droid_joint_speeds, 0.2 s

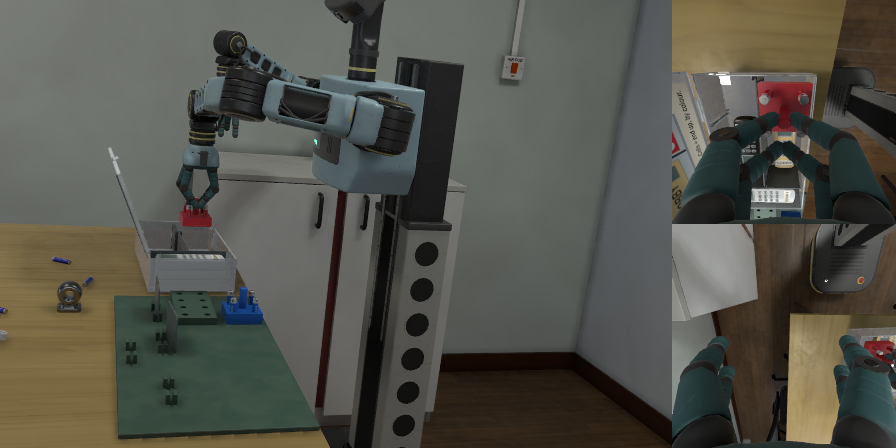R joints 112 109 -83 131 -77 115 114, 272 -420 272, 0 0 -100, 0 100 0, 112, tips 19 -66 131, 19 66 131, -19 66 131, -19 -66 131. L joints 99 -10 -101 81 -80 79 -89, 370 -137 135, 1 1 -100, -100 -3 -1, 8, tips 19 12 130, 19 -12 131, -19 -6 131, -19 4 131. Torso joints 639. Base. Camera 623 1634 525, -31 -92 -23, -95 29 10

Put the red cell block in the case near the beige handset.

[0.00, 0.00, 0.00, 0.00, 0.00, 0.00, 0.00, 0.00, 0.000, 0.000, 0.000, 0.000, 0.000, 0.000, 0.000, 0.000, 0.000, 0.000, 0.000, 0.000, -0.09, -0.04, -0.08, -0.05, -0.05, -0.07, 0.04, 1.00, 0.000, 0.000, 0.000, 0.000, 0.000, 0.000, 0.000, 0.000, 0.000, 0.000, 0.000, 0.000, 0.000, 0.000, 0.000, 0.00]
